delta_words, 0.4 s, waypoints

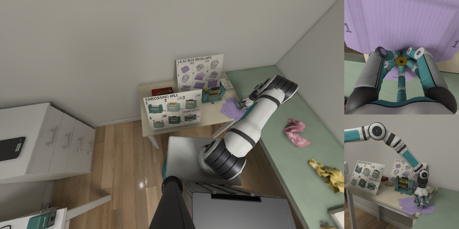R 633 904 519, 0 100 0, 56 0 83, 21, tips 0 -20 146, 17 -6 145, 10 15 145, -10 15 145, -18 -6 145. Base. Camera 921, 0 90 44, 100 0 0

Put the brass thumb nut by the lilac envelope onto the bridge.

R left 1 up 16 away 1 ccw 1 close 15t500509494i488504493m493489493r507489493l512505493 B500500500
